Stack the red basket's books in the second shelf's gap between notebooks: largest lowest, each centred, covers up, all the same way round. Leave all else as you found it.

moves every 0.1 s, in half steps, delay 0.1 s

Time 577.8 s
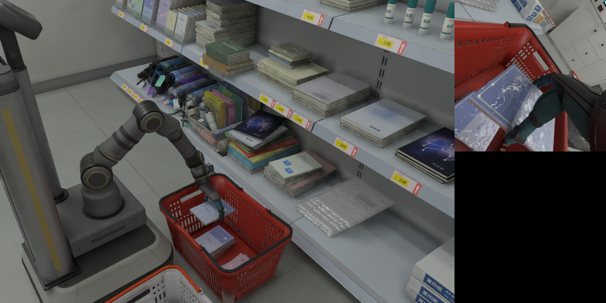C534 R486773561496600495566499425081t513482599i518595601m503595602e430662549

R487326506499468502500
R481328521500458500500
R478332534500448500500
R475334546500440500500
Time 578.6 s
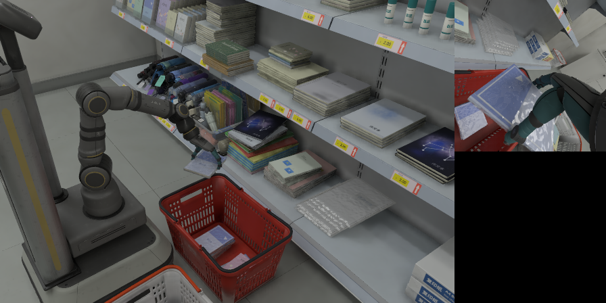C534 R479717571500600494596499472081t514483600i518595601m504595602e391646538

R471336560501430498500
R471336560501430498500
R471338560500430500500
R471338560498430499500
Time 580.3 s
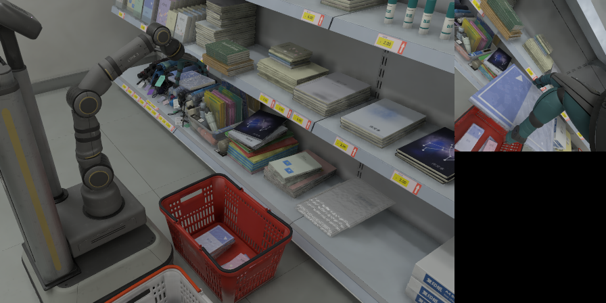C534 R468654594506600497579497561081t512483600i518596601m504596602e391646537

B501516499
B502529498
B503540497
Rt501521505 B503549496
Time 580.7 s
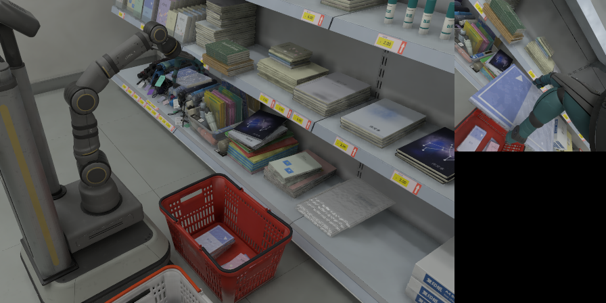C534 R461654604506600497580497560081t512483600i518596601m504596602e385646546

B504557495
B504563495
B504566495
B504567495
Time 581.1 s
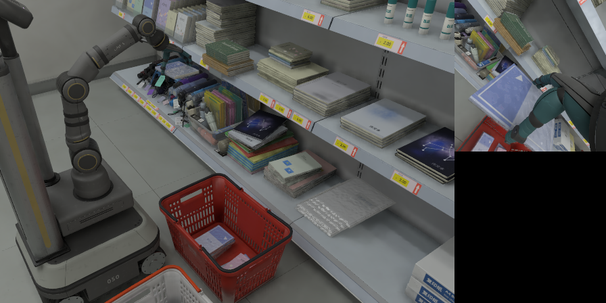C534 R449654622506600497580497559081t513483600i518596601m504596602e370646567

B504566495
B504564495
B504558496
B504550496
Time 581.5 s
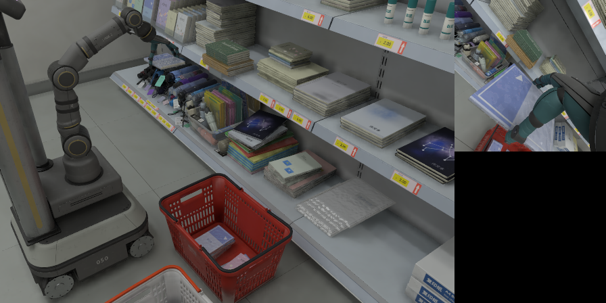C534 R433654646506600497581497558081t513483600i518596601m504596602e356646589

B503541497
B502531498
B501519499
B501508499
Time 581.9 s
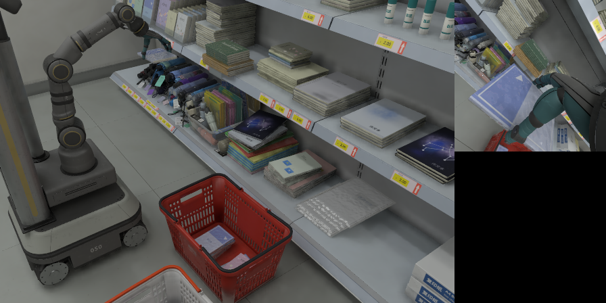C534 R428654655506600497582497558081t513483600i518596601m504596602e348646601

B508502499
B520501500
B534503500
B545506500
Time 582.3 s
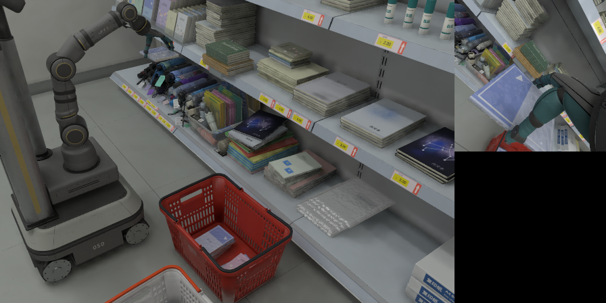C534 R433654659506600497582496558081t513483600i518596601m504596602e354646606

B554507500
B560508500
B564508500
B563508500
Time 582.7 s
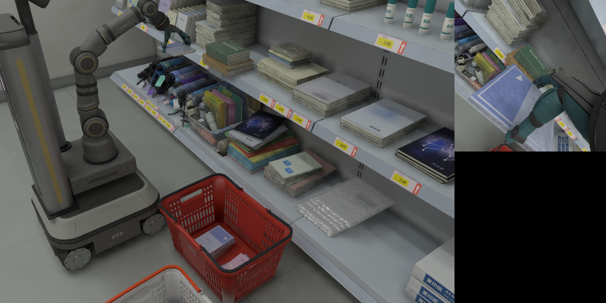C534 R451654677506600497582497558081t513483600i518596601m504596602e372646623

B559507500
B552506500
B543505500
B531503500
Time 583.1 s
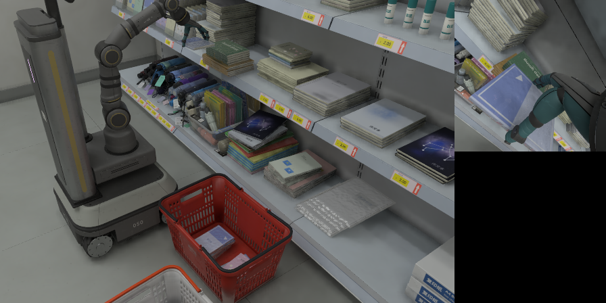C534 R468654692506600497582497558081t513483600i518596601m504596602e389646638

B518502499
hold
hold
hold
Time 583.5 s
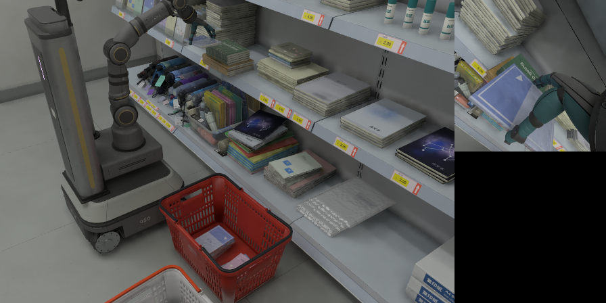C534 R472654695506600497582497557081t513483600i518596601m504596602e392646641

hold
hold
R517504510502500501500
R533510522503500502500
R556518540505500503500
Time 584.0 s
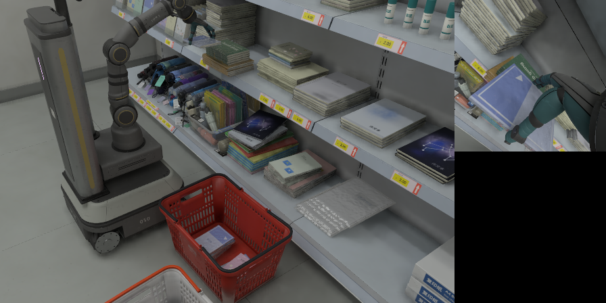C534 R473654696506600497582497557081t513483600i518596601m504596602e394646642

R570524550508500502500
R580528557510498503500
R585530557510498503500
R576528552508498502500
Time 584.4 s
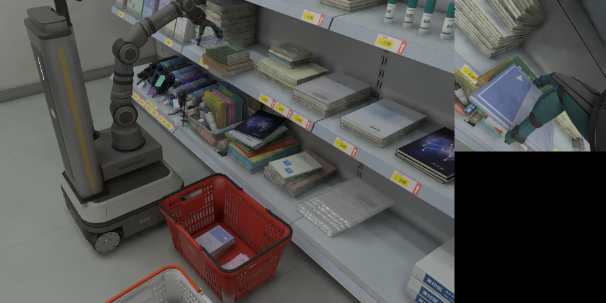C534 R483658703504600501582496558081t513483600i518596601m504596602e405648647

R565524543506500501500
R555520537
R546520532
R541518529t499521505i499484504m500488502
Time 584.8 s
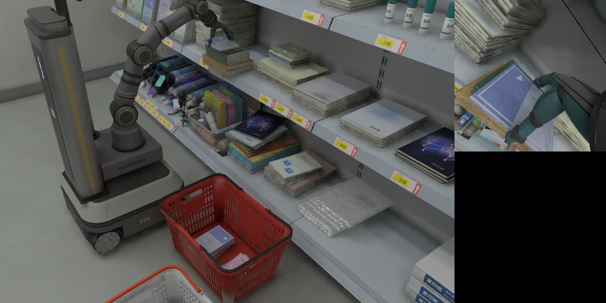C534 R493662711503600504581495558081t513483600i518596601m504596602e416653653

R535518523
R523516516
R514516508t500517505i499488504m500491502
R505512503t500505502i500496502m500497501
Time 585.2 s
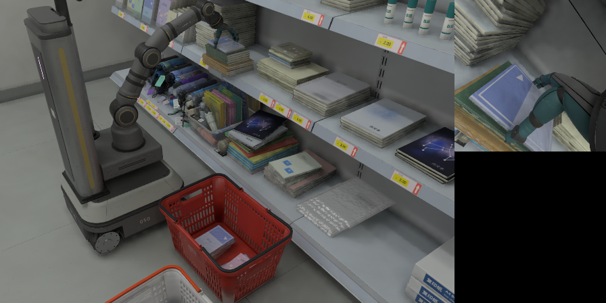C534 R498665714503600504582495558081t513483600i518596601m504596602e420655656

Rt500499500i500501500m500501500
Rt499499499i500501499m500501499
Rt498499499i500501499m500502498
Rt500498498i500502498m500502498
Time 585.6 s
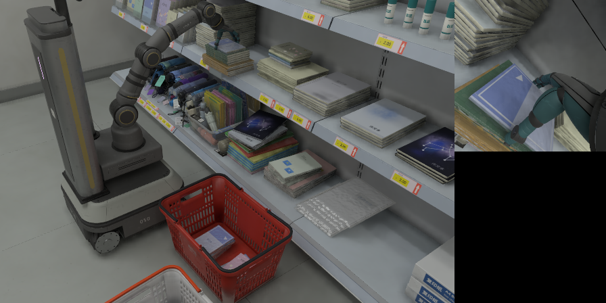C534 R499666715503600504582495558081t513481599i518598599m504598601e420655655

Rt502495496i500506495m500506495
Rt500491493i500509493m500509493
Rt500494495i500507495m500507495
Rt499497497
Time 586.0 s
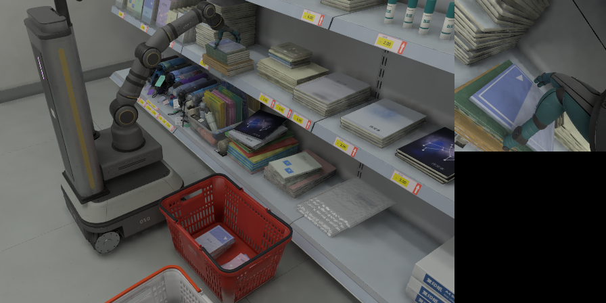C534 R499666715503600504581495558081t513473593i518606593m503606595e419655655

R500498500501500498500
R495488497507500492500
R489476491511500485500i500499500
R473470479511500485500
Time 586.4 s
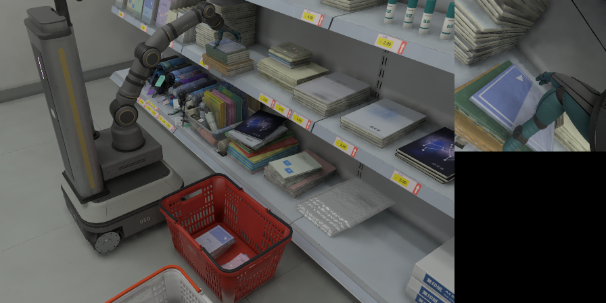C534 R498665714507600507581491558081t513472592i518606593m503607594e417653654

R455468466
R432468453501500498500
R416466441497500505500
R407464434495500509500
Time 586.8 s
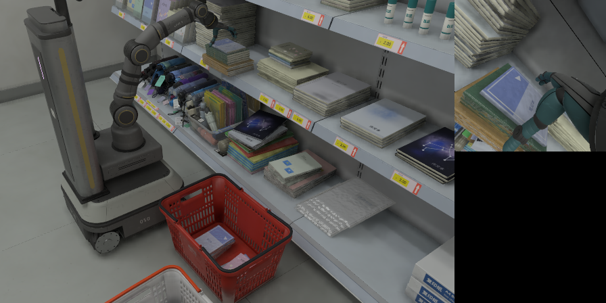C534 R489660708510599509581487557081t513472592i518606593m503607594e405648647

R405464433492500509500
R414470440492500509500
R430476450492500509500
R454484468
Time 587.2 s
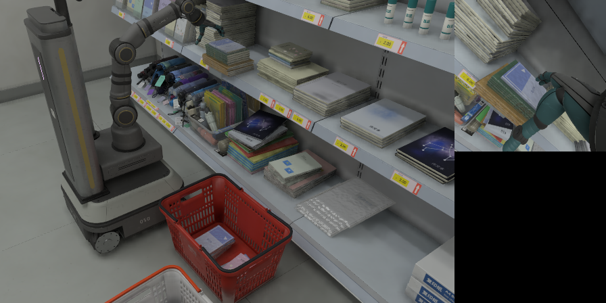C534 R477655699506600506581491558081t513472592i518606593m503607594e394646642

R476492481
hold
hold
hold
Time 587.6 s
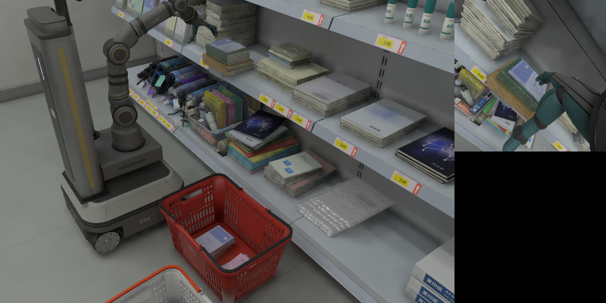C534 R472654696504600504581494558081t513472592i518606593m503607594e392646641

hold
B497500500
B489498501
R500498500 B476496502
B464493503
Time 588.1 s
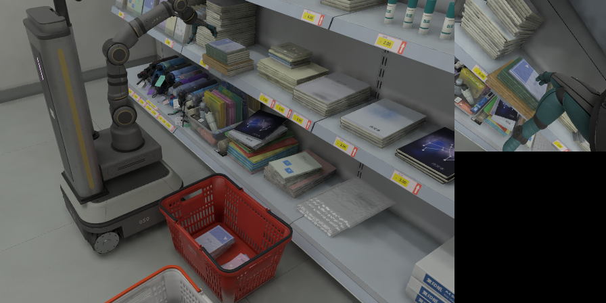C534 R470654694504600504581495558081t513472592i518606593m503607594e389646638

B453492504
B445490505
B439490506
B436489506
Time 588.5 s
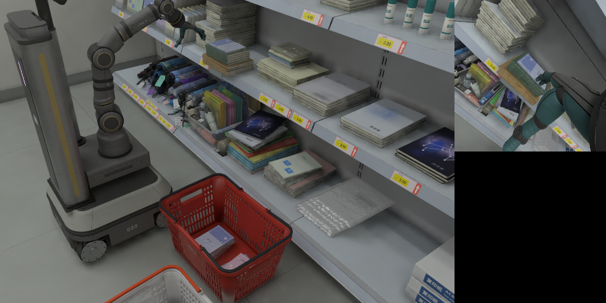C534 R455653680504600504581495559081t513472592i518606593m503607594e373646622

B435489506
B437489506
B442489505
B449491504
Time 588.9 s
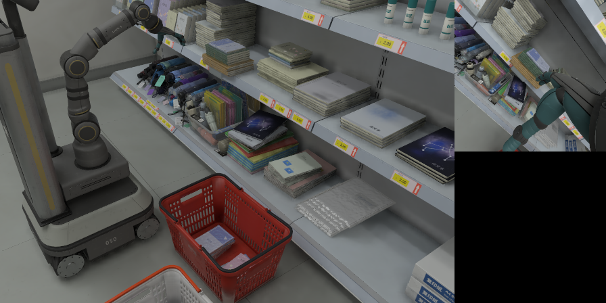C534 R433653660504600504580494560081t513472592i518606593m503607594e354646602

B458493504
B469495503
B481496502
hold
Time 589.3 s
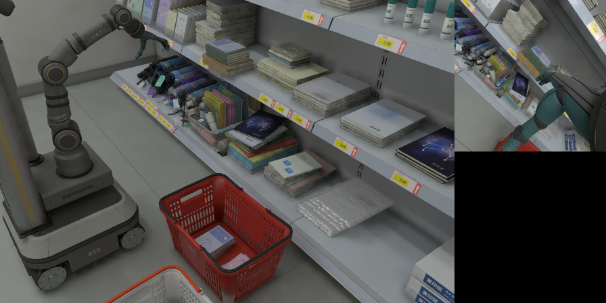C534 R423653650504600505579494561081t513472592i518606593m503607594e345646592

hold
hold
hold
hold
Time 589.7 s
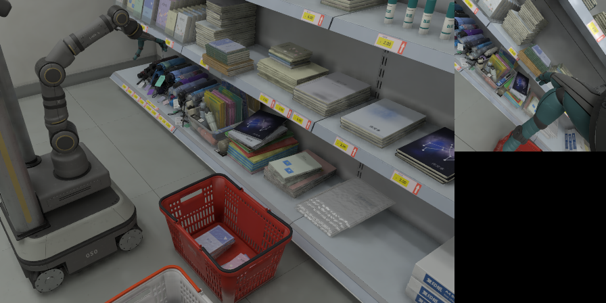C534 R423653650504600504579494561081t513472592i518606593m503607594e345646592

hold
B500496500
B500487500
B501474500
B502462500
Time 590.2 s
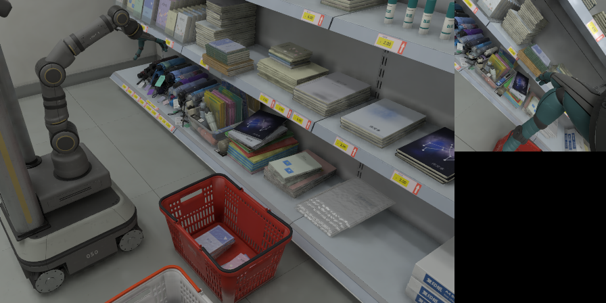C534 R424653648504600504579494561081t513472592i518606593m503607594e348646588

B502452500
B502444500
B502438500
B502434500
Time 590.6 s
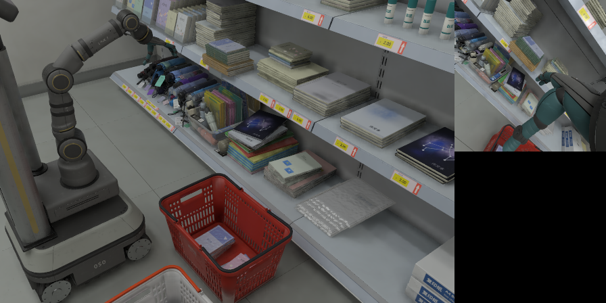C534 R438653631504600504579494561081t513472592i518606593m503607594e363646571

B502433500
B503434500
B503439500
B502445500
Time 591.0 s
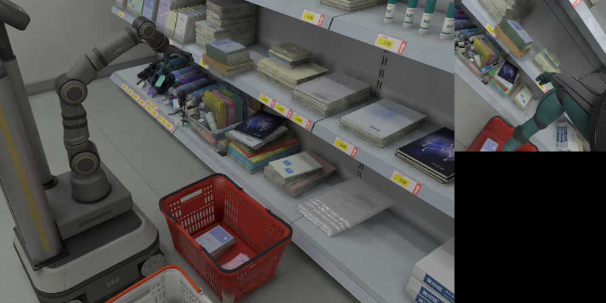C534 R457653610504600505579494561081t513472592i518606593m503607594e381646550

B501454500
B501463500
B501475500
B501488500
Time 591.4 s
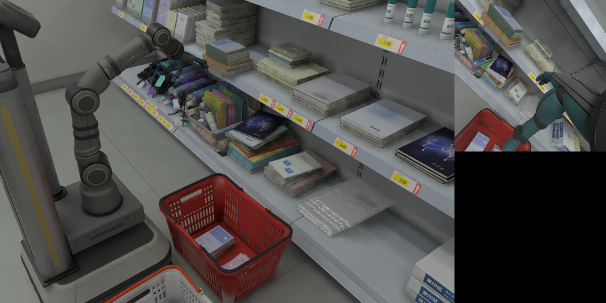C534 R469653595503600505579494561081t513472592i518606593m503607594e391646537

hold
hold
hold
hold
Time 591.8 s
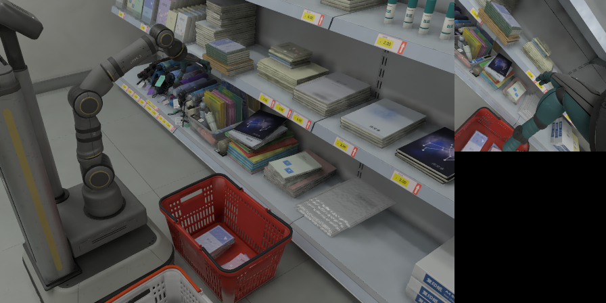C534 R469653595504600504579494561081t513472592i518606593m503607594e392646537

R505528489500512500500t500499499i500501499m500501499
R511556479499524502500
R515588467499538502500t500499500
R519608460498546503500i500501500
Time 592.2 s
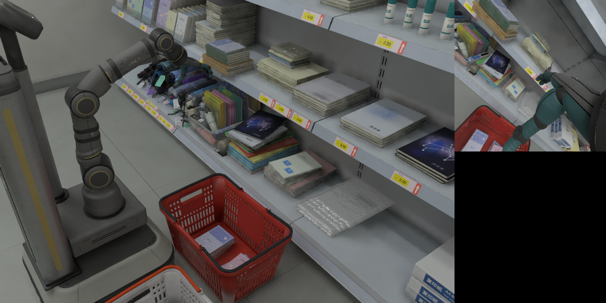C534 R471660592503600504585495553081t513472591i518606592m503608594e388646535

R522626452496554502500
R525640447496560502500
R524652444496564502500
R526656441495566504500
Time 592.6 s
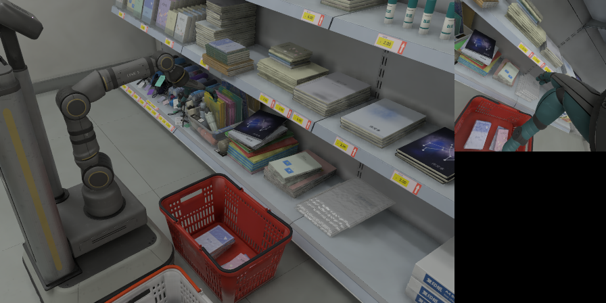C534 R474681585503600501597497524081t513471592i518607592m503608593e382646534

R525660440495566504500
R526658441495566504500
R526660441496568502500
R526658441496568502500
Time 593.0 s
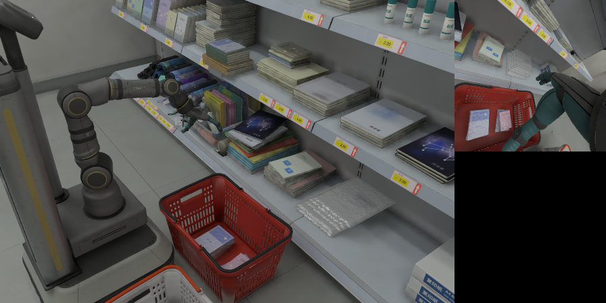C534 R478707575500600498599500488081t513471592i518607592m503608593e386646537

R526658441496568502500
R526658441496568502500
R524660444497566501500
R524662449497564501500
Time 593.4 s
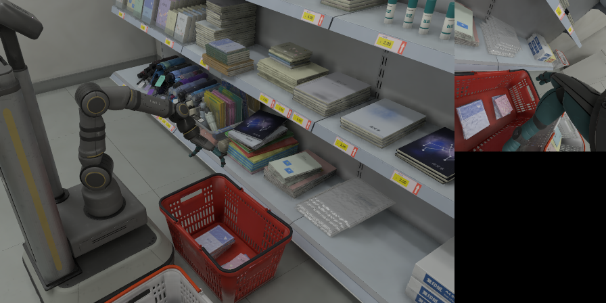C534 R483735565497600496586501449081t513471592i518607592m503608593e402647540

R521664456497558501500
R521666468497550501500
R515670481497542501500
R510670495496532500500e624592544
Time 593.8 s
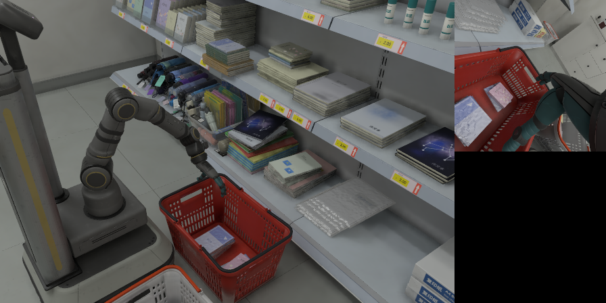C534 R486761560495600496569501428081t513471592i518607592m503608593e423656545

R506672509497524498500
R504670519498516499500
R500670529499508497500
R498666537
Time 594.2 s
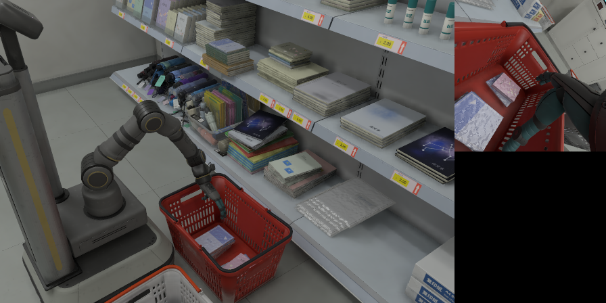C534 R487788563495600495562499422081t513471592i518607592m503608593e439673554

R498654537e550626556
R497636534498500499500e537620546
R496614528
R498590522
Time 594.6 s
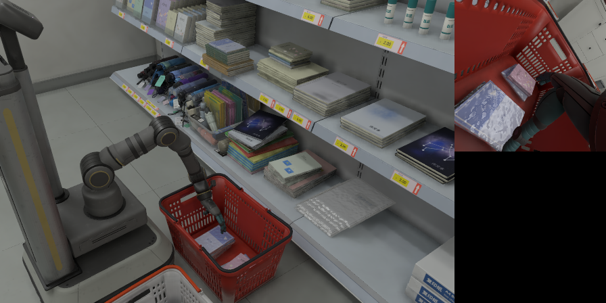C534 R486808568495600494562498422081t513471592i518607592m503608593e446692562

R497558515
R500530507501500498500
hold
hold
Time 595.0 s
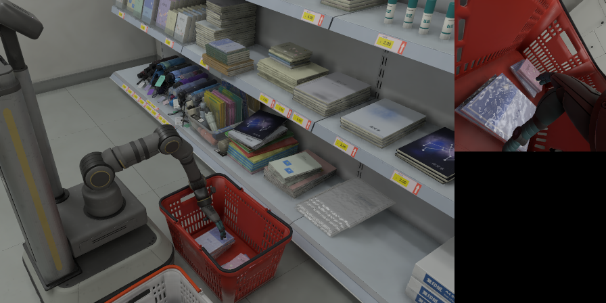C534 R486815569496600494562498422081t513471592i518607592m503608593e447699564

R500500500
hold
R500502500t500502502i500497502m500497502
R498518499500496500500t500504502m500498501
R498538499500494500500t500502501m500498502
R498552499500492500500t500504502i500497502m500498501
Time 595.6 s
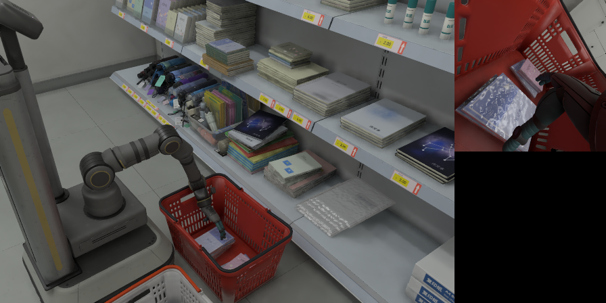C534 R486818569496600494563498422081t513474593i518605594m503606595e447701565

R498556499500492500500t500510506i500493504m500496502
R498548499t500499500i500499501m500499501
R499540497500496500500i500503498m500501499
R501532498i500504498m500502499
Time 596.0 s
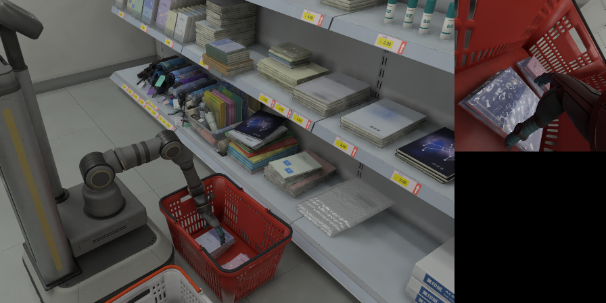C534 R486826569496600494566498425081t513476595i518602596m503604596e447708566

R500528500
R500518500
hold
hold
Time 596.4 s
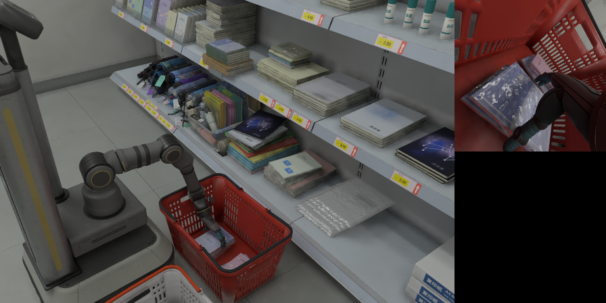C534 R486829569496600494566498425081t513474594i518605595m503605595e447711567

Rt500503502i500496503m500497502
R500500500t500507505i500491506m500492506
Rt500512507i500487508m500488508
Ri500487507m500488507
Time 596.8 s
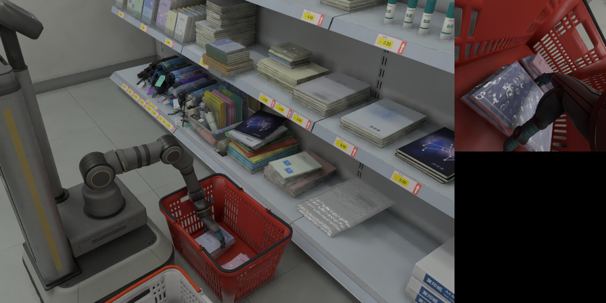C534 R486829569496600494566498425081t513479598i518598599m504598601e447711567

Rt500502502i500498501m500488505
Rt500503500i500493502m500498499
Rt501513504i500488504m500497499
Rt501522506i500483505m500494500
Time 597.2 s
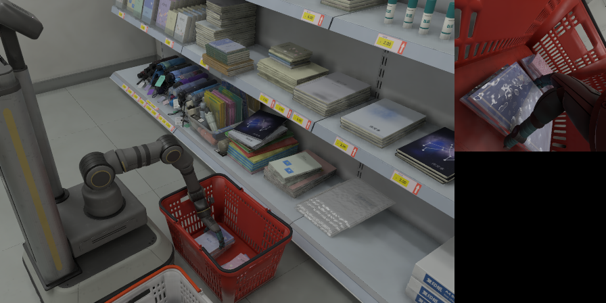C534 R486829569496600493566497425081t513480598i518596601m503595602e447711567

Rt500520506m500492501
Rt500522506i499479506m500489503
hold
Rt500522506
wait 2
R500490500
R498478499e504476491
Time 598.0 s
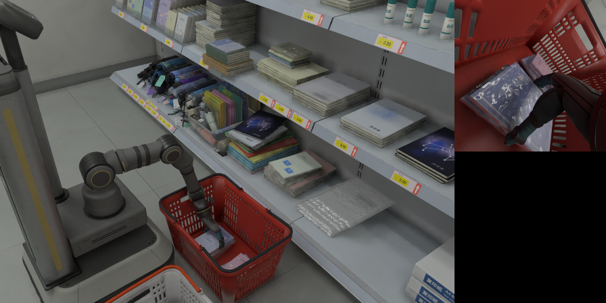C534 R486829569497600493566497425081t513481599i517595601m503594603e447711567

R500462500e504464491
R500448500e502452489
R501428498e499434487
R500412496t499523506i500481505m501491501e494418484
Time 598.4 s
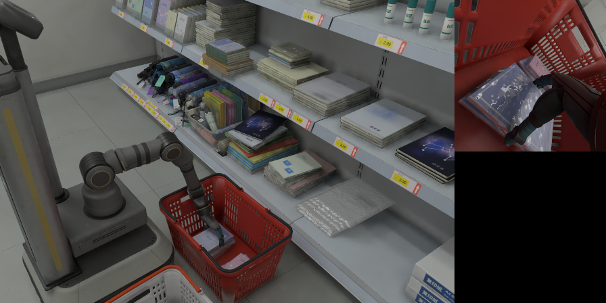C534 R486822569496600494566498425081t513481599i517594601m503594603e447704566

R501392491e489402476
R501378484500502500500e483392468
R503360473
R502346463502504501500
